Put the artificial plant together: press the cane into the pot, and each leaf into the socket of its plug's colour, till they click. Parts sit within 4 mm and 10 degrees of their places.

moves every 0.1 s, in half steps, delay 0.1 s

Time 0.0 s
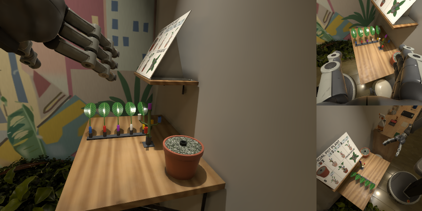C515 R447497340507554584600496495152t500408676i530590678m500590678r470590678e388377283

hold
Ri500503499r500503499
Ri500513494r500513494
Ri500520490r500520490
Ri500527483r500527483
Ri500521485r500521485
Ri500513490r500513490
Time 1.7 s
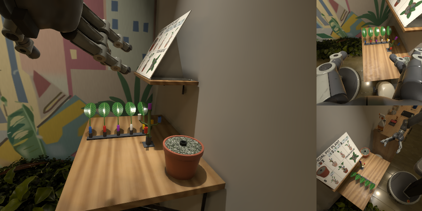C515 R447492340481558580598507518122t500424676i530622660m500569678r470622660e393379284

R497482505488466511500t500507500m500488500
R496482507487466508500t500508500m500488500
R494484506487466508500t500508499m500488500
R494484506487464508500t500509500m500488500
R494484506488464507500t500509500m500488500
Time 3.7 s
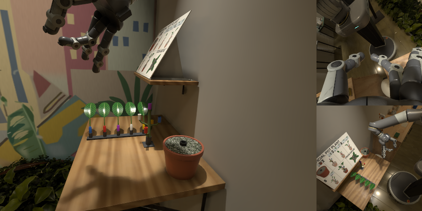C515 R441483346430562464507556583009t500478673i530617663m500510673r470617663e420401312

R504512512484466499500i500505496r500505496
R506514513485466497500i500505496r500505496
R506516516484466495500i500503497r500503497
R508520517485466493500
R511522519485466493500i500503497r500503497
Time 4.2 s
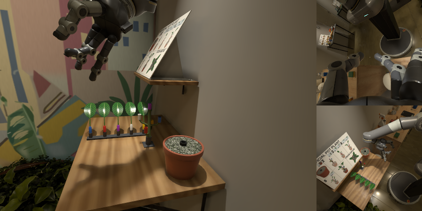C515 R443486349446557438486567573029t500473676i530622659m500525678r470622659e420405324

R516524520485466490500e475516565
R516526523487466487500e473514561
R516530527490466486500e482516546
R519534529491466485500
R524536532495466482500
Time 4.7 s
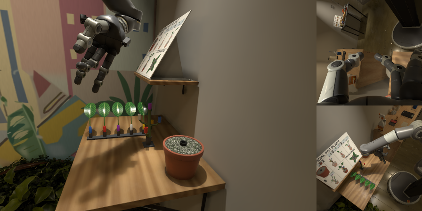C515 R449495355478552417472578556029t500473676i530622659m500525678r470622659e415412342

R524540537499466480500
R525540542503468481500
R527542546507470481500
R528542549513470480500
R528542549519472481500e513506492
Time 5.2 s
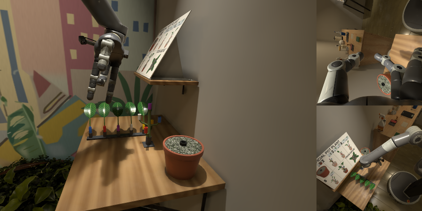C515 R457506368513555417472582550029t500473676i530622659m500525678r470622659e414417348

R525540550525474483500e517502480
R525538547529476485500e519496474
R523534546532478487500
R521530545534480491500
R519528541534482491500
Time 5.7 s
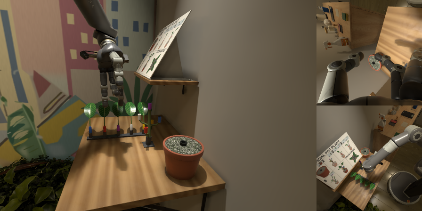C515 R464516380535568436470573562029t500473676i530622659m500526678r470622659e417417344

R519526536536484492500
R518524535537484495500
R517522532537484495500
R517522530537486495500e527496444
R515522529537486495500e529500440
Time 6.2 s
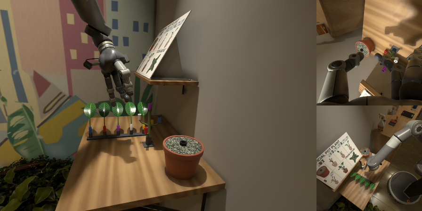C515 R469524392548581466464553577029t500473676i530622659m500526678r470622659e423415334

R517522525537486495500
R517520525537488495500
R515520524538488496500
R515522521538486496500
R515522517537488495500e528516442
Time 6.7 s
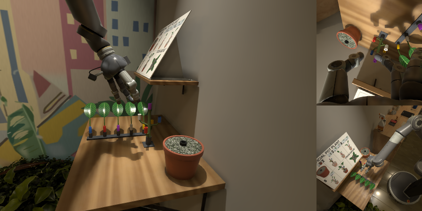C515 R474530400554584501456528586029t500473676i530622659m500526678r470622659e430416320

R515520517535488494500e529522445
R514516516529490495500
R508512510524494496500
R505506503516496498500
hold
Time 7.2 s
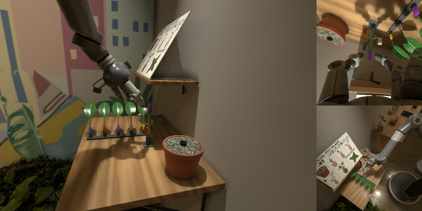C515 R477534405557578526450507586029t500473676i530622659m500526678r470622659e436421308

hold
hold
hold
R508508505
R520518513501500503500
R529528518504498505500
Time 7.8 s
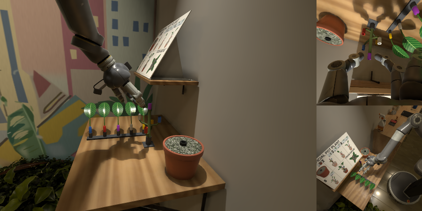C515 R478535406557577528449506586029t500473676i530622659m500526678r470622659e437423307

R533534519508498503500
R532532516510498499500
R525526514508498495500
R521520509
R515514507
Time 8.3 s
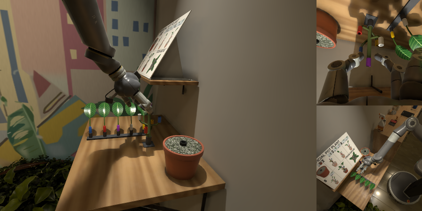C515 R486543411556576533448501586029t500473676i530622659m500526678r470622659e441432308

R508506503503500499500
hold
hold
hold
hold
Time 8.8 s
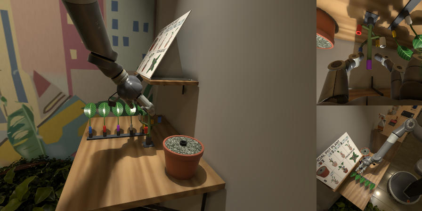C515 R488545412556576534448500586029t500473676i530622659m500526678r470622659e442435308

Rt500505500i500503497m500495500r500503497
R498498499
Rt500505500m500495500
Rt500505500i500503497m500495500r500503497
Rt500505500m500495500
Rt500505500m500495500
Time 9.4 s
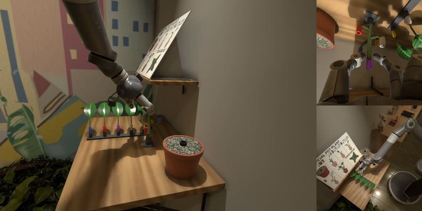C515 R488545412556576534448500586017t500479676i530621660m500519678r470621660e442434308

Rt500505500m500495500
Rt500505500m500495500
Rt500506498i500503497m500490496r500503497
Rt500518491i500500499m500471485r500500499
Rt500529483i500497503m500455471r500497503
